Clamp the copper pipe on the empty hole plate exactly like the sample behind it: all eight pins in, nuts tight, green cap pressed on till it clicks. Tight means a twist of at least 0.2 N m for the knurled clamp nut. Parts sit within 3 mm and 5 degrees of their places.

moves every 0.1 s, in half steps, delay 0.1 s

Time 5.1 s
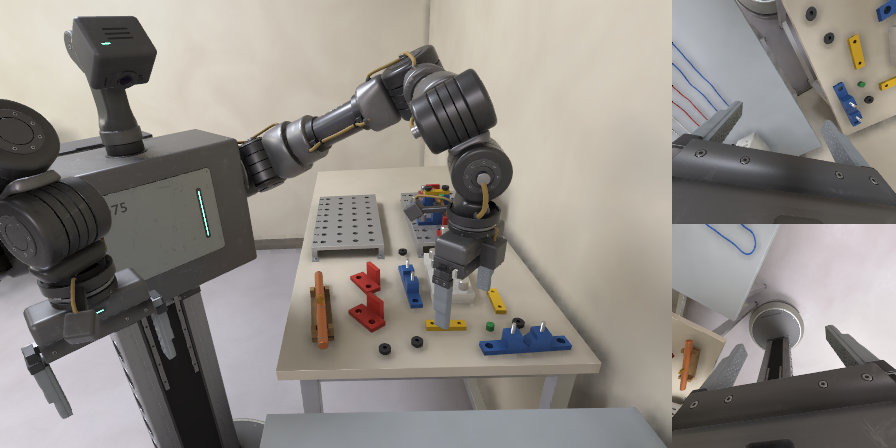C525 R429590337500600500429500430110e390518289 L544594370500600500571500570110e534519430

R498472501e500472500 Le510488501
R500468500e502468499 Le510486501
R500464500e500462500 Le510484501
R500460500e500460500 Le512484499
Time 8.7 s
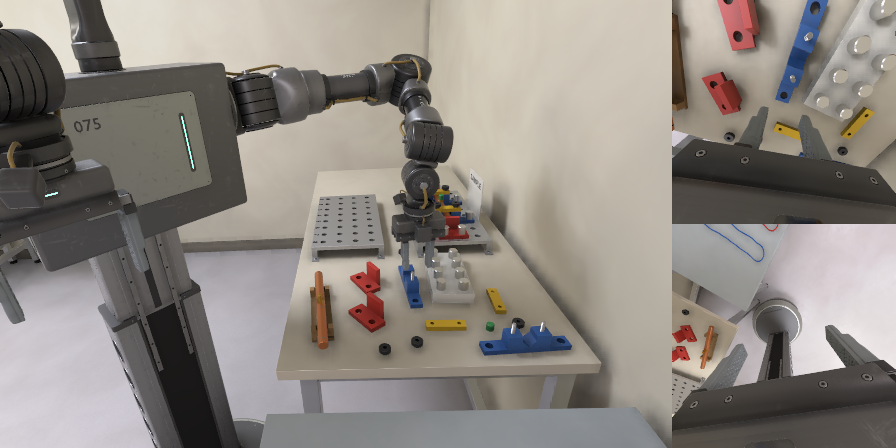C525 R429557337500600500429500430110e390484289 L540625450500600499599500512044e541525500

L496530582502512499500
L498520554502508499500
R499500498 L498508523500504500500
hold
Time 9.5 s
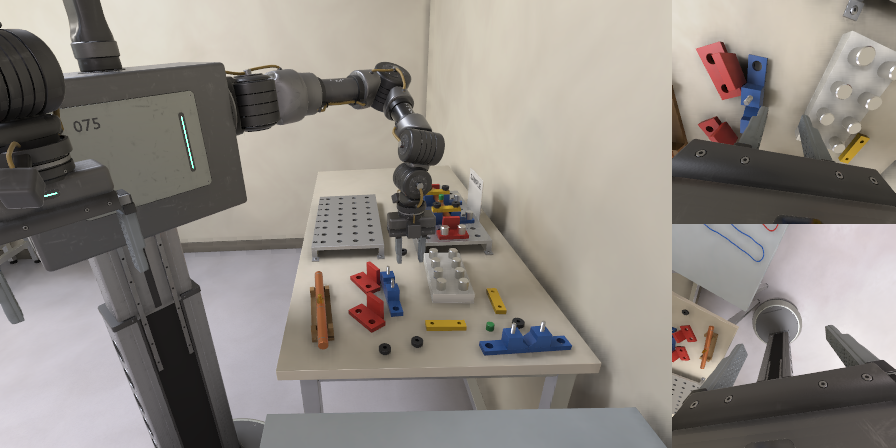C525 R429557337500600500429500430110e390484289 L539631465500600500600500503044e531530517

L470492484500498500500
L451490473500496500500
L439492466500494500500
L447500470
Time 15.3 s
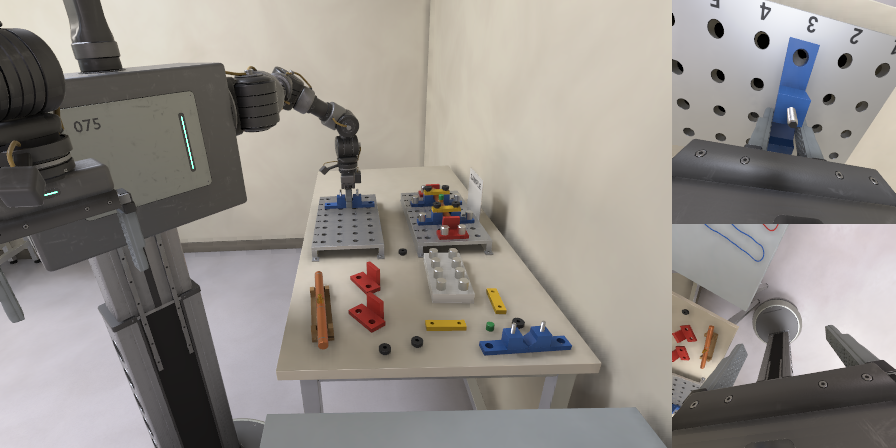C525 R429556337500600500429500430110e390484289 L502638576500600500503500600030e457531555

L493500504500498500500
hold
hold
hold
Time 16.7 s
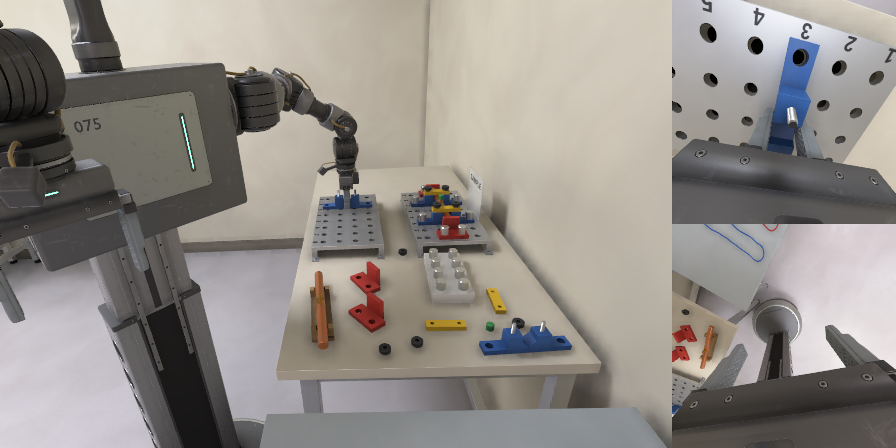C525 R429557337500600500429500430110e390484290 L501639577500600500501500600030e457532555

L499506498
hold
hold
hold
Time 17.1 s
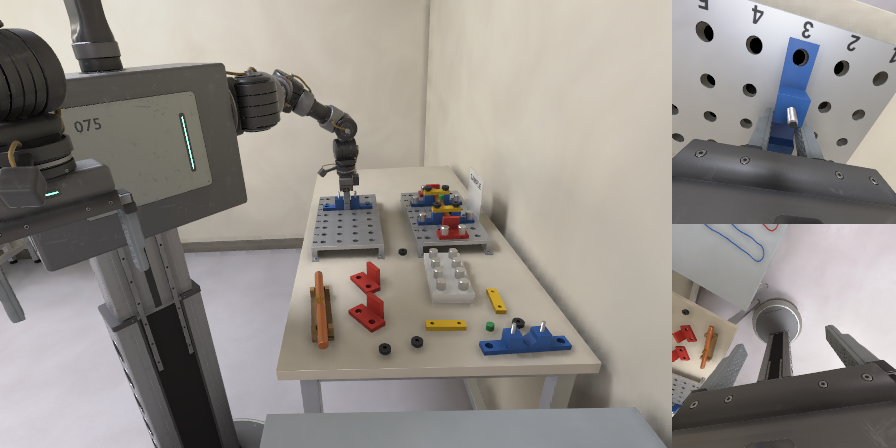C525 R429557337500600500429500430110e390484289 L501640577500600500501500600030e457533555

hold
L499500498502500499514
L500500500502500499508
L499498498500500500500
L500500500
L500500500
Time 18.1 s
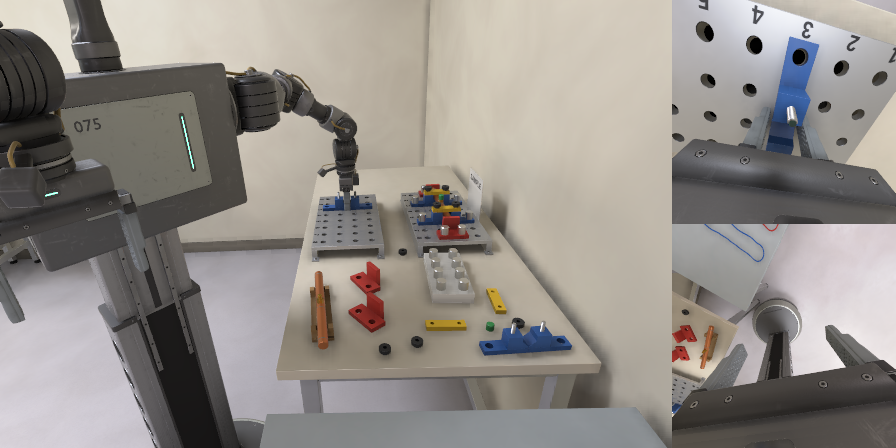C525 R429557337500600500429500430110e390484289 L501640577500600500501500600038e457533555

L499446498
L501438497500502500500
L507432486500508500500
L519432463500516500506
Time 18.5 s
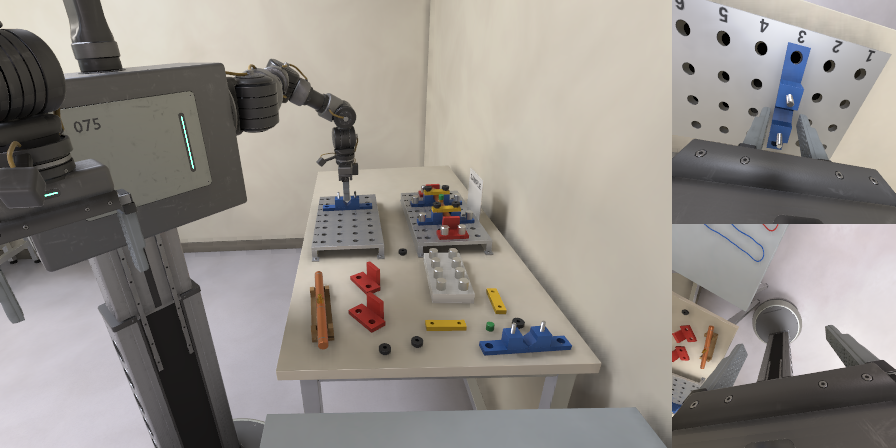C525 R429557337500600500429500430110e390484290 L501629577500600500502500600038e455526555

L537442430500526500500e503462498
L552458401500534500500
L561472383498540501500
L565484378498544501500
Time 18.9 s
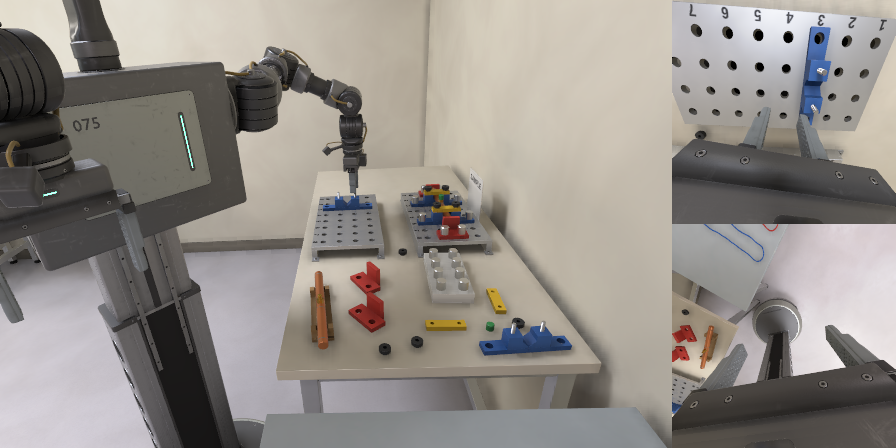C525 R429556337500600500429500430110e390484289 L507618564501600501519499598038e455517555

L567494377498550501500
L566498375500556500500e584506490
L566502375500564500500e597512484
L566502375498568501500e603514478
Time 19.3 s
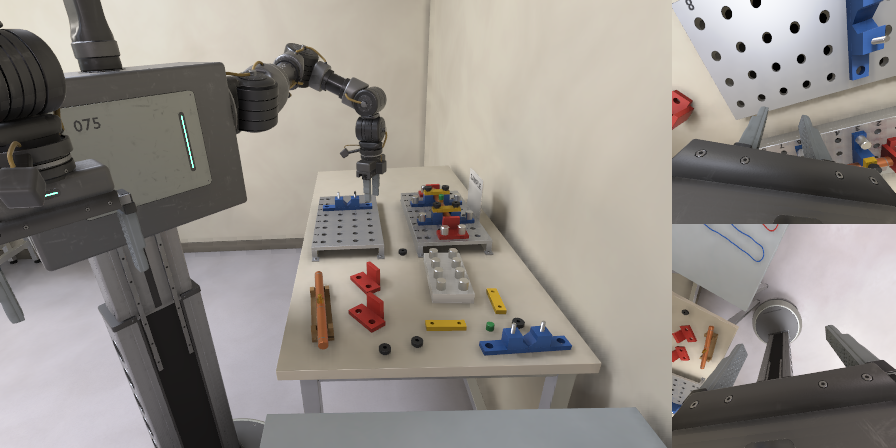C525 R429557337500600500429500430110e390484289 L522616536500600501556499583044e470516553

L568506374497574499500e611514468
L566508375500578500500e616520457
L564508376500584500500e614524451
L564510376500588500500
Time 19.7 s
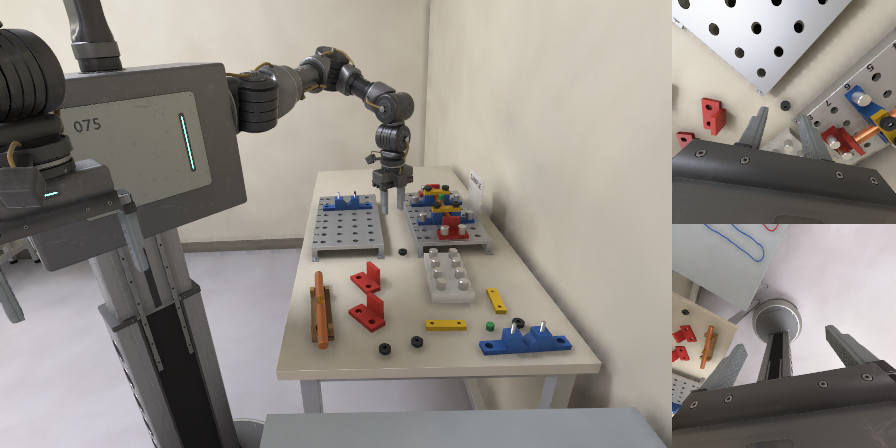C525 R429557337500600500429500430110e390484290 L534617513500600500587500549044e493519547

L566512375498590501500
L564514376498588501500
L564512376500588500500
L564512376499586498500
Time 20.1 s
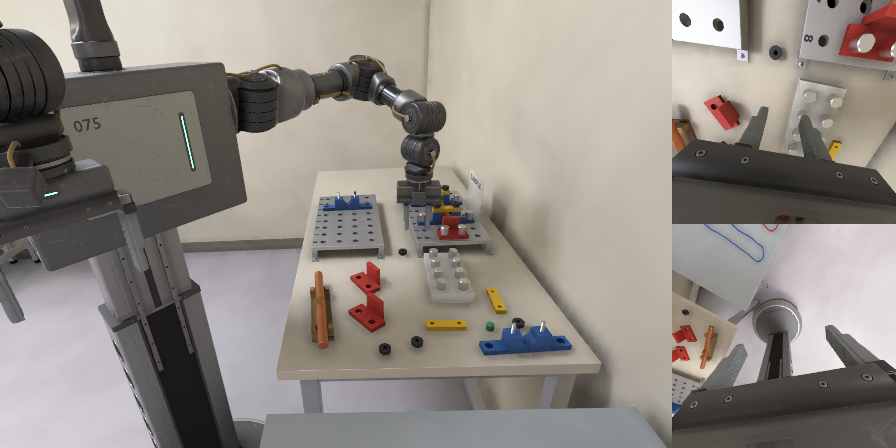C525 R429557337500600500429500430110e390484289 L549620485500600500598500480044e516525533

L564514376499584498500
L566514375499580498500
L564514376500574500500e571528383
L564512376502568499500e563520377
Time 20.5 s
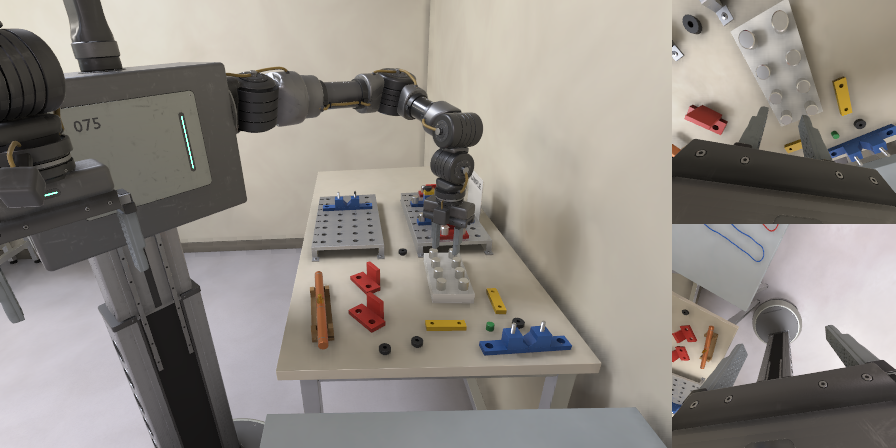C525 R429557337500600500429500430110e390484289 L562623459500600499570500429044e534533512

L566514375501560497500e553512374
L564516376499556498500
L567516377499550498500
L565516378499544498500e526508351
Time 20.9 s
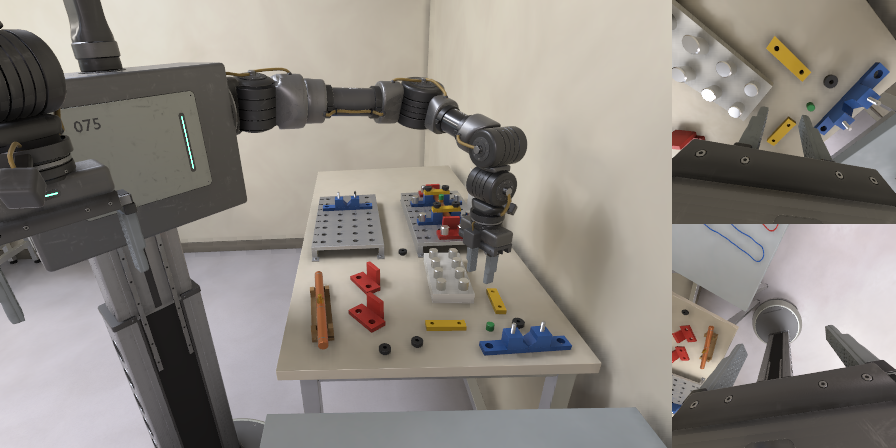C525 R429557337500600500429500430110e390484289 L574626437499600500539500408044e546536486

L561518383501538497500e514500347
L556516396501532497500
L545516423501524497500
L531514449499516498500
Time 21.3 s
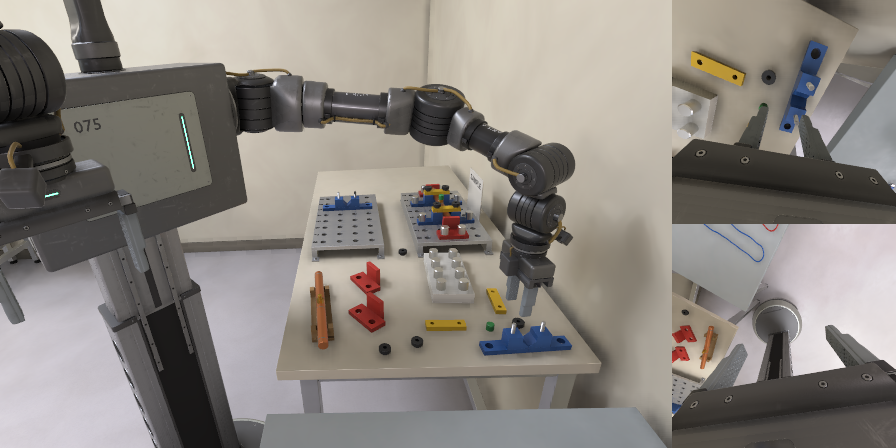C525 R429557337500600500429500430110e390484290 L586629413499600500511500401044e549538455

L516510477
hold
hold
hold
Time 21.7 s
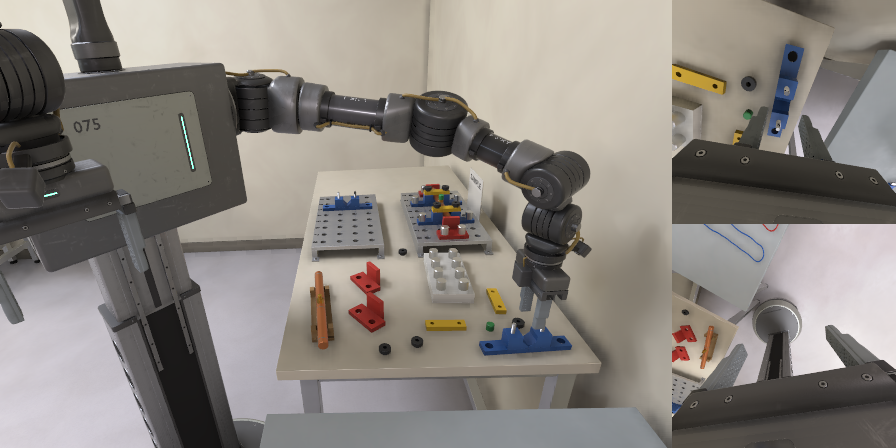C525 R429557336500600500429500430110e390484290 L590631406500600500504500400044e547540442

hold
L500512500
L500526500
L499544503
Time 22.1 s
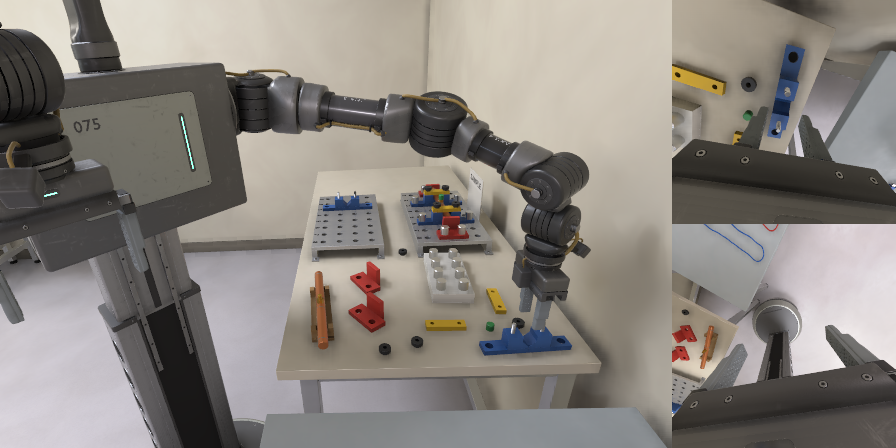C525 R429557336500600500429500430110e390484290 L590633406500600500504500400044e547540443

L499554503
L499560503
L500560500
L499550498
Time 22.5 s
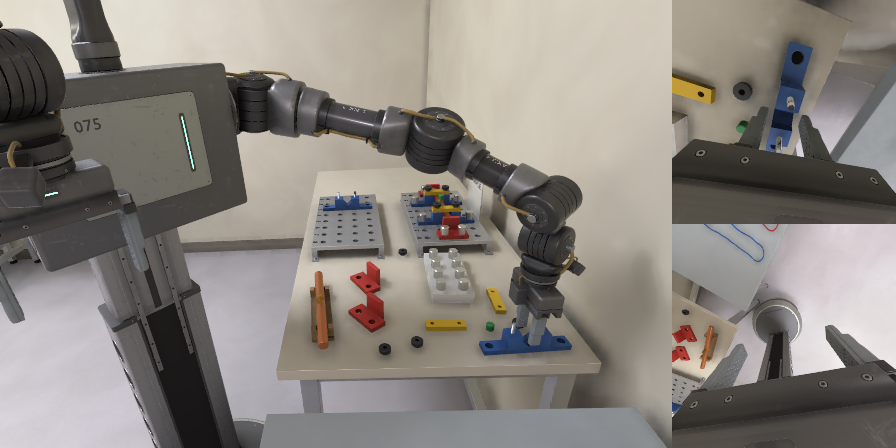C525 R429557337500600500429500430110e390484289 L590644406500600499504499400044e545547439

L500534500
L500516500
L500506500
hold
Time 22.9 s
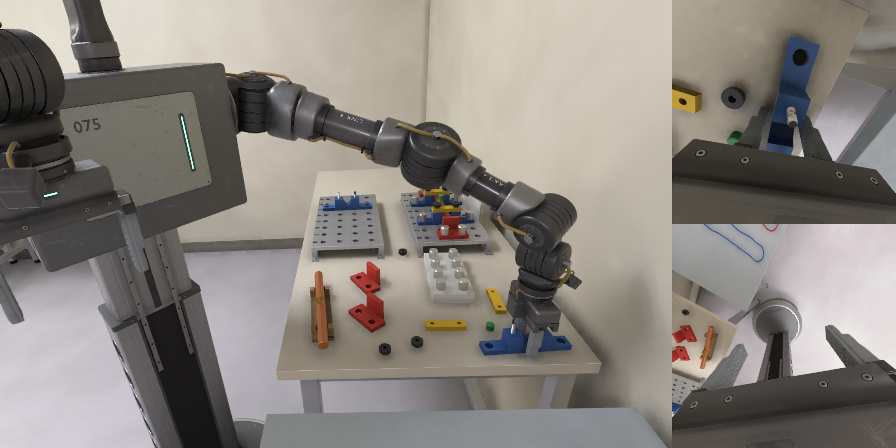C525 R429557336500600500429500430110e390484290 L590650406500600500504500400044e542553434

L500500500502500499460
L500500500502500499460
L500500500500500500460
L500498500500500500462
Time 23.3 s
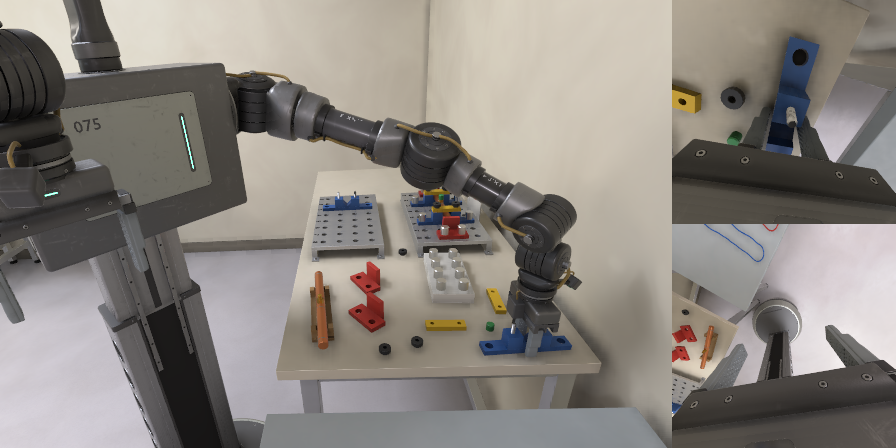C525 R429557337500600500429500430110e390484290 L590650406500600500504500400031e542553434

hold
hold
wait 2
L498482504
L492462513
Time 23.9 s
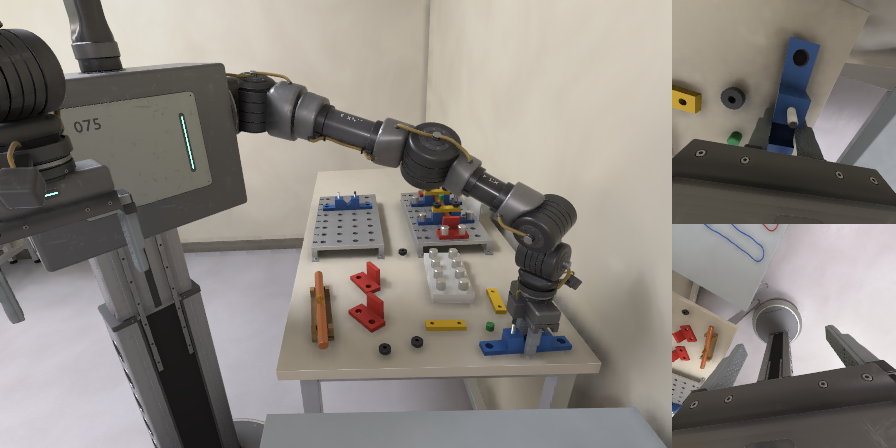C525 R429557337500600500429500430110e390484290 L590650406500600500504500400030e542553434

L477438534
L459426558
L444430585498502501500
L431444603
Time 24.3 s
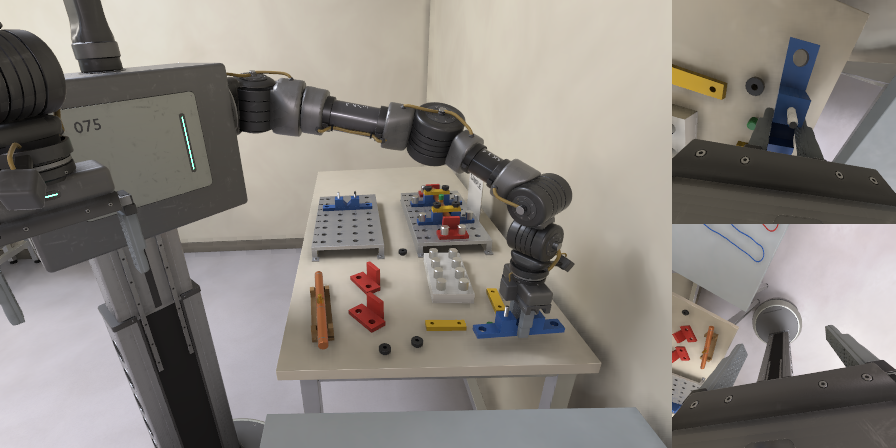C525 R430557336500600500429500430110e390484289 L587642410501600501504501400030e547544452

L422464611
L421474612
L421484612
L420488615501502502500
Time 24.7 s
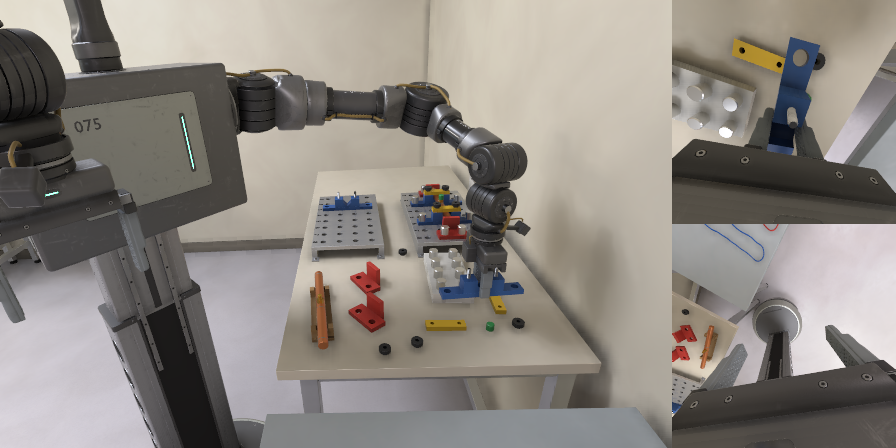C525 R429557337500600500429500430110e390484289 L572632434501600500503500400030e546538483

L420494618
L420498618499502503500
L419500616499502503500
L417502617501502502500
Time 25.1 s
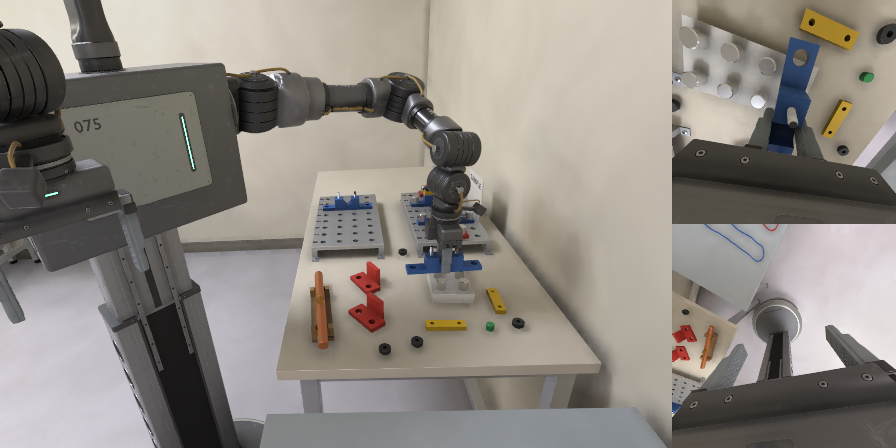C525 R429557337500600500429500430110e390484289 L556631457501600500502500400030e536535508

L420502615
L420504615501502502500
L422502614
L422502614500502500500e409454577
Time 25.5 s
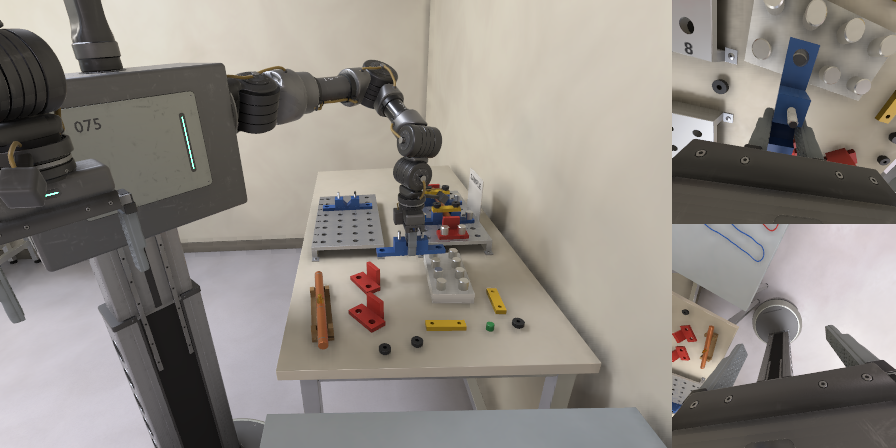C525 R429557337500600500429500430110e390484289 L540632481500600500501500400030e521528528

L420502615
L419504613498502501500
L420504615
L424502613e402460543
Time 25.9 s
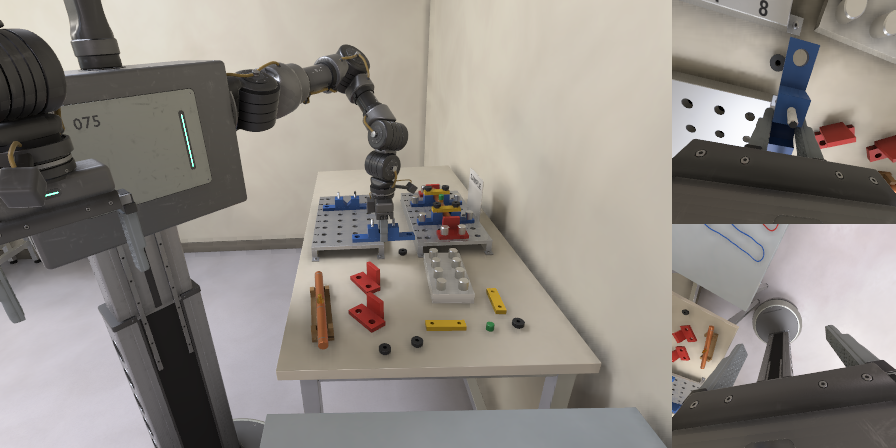C525 R429557337500600500429500430110e390484289 L526633501500600500500500400030e503519542

L427500608e406466536
L434500596e415478527
L448500573e437482518
L465500549e461490509
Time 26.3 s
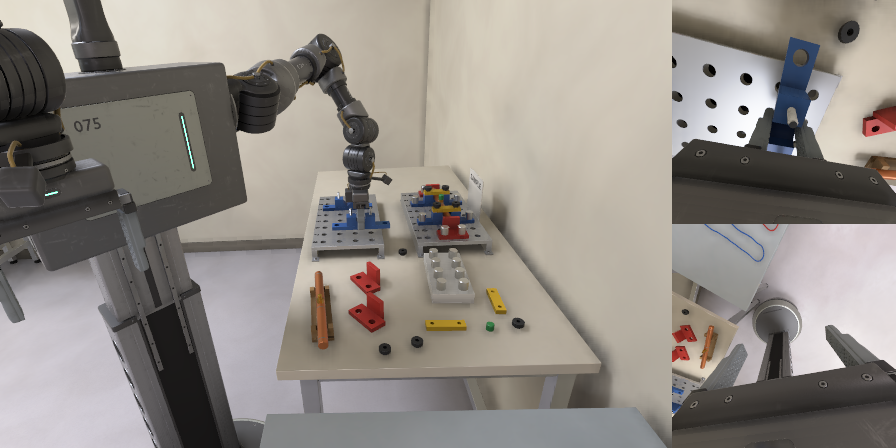C525 R429556337500600500429500430110e390484289 L509634526500600500499500400030e484512549

L484498523
L496498508
hold
hold
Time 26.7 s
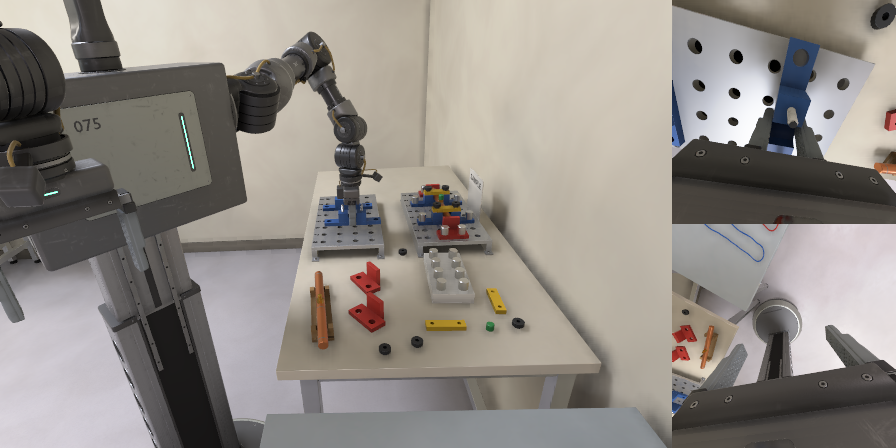C525 R429557337500600500429500430110e390484289 L505634533500600500499500400030e479510551

hold
hold
L499496498500502500500
L502496496
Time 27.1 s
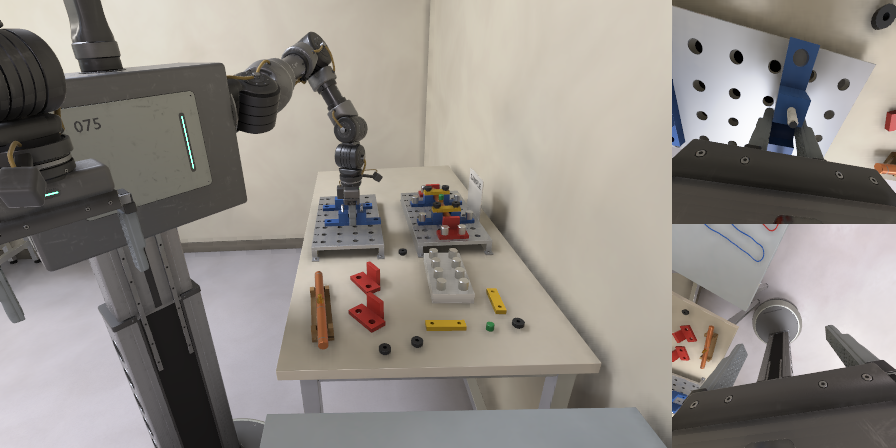C525 R429557337500600500429500430110e390484289 L505634533500600500499500400030e479510551

R502500499 L504496495 B500500503
R503500501 L504498495 B500500506
R507500503500498500500 L504498495 B500500509
R507500503 L507498493500502500500 B500500510
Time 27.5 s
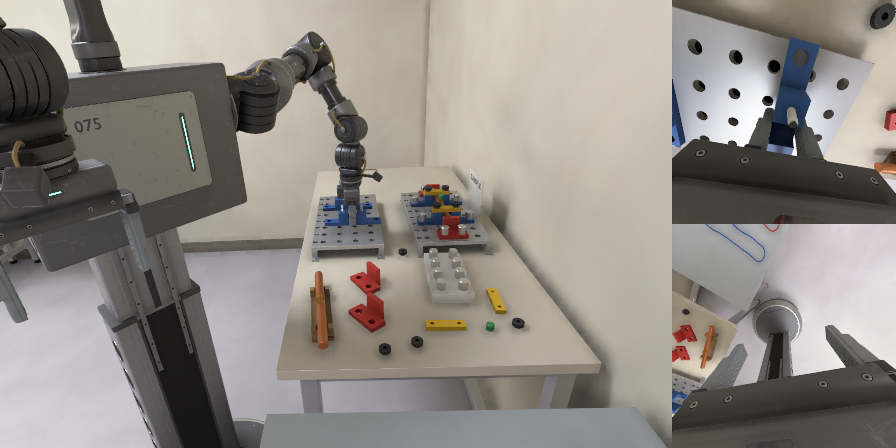C525 R430557337500600500429500429110e391484290 L505634533500600500499500400030e479510551

R507500503500498500500 L509498489500504500500 B500500513
R506500501500498500500 L514498486500504500500 B500500515
R506500501500496500500 L517496482500504500500 B500500517
R504500502 L520496480500506500500 B500500518
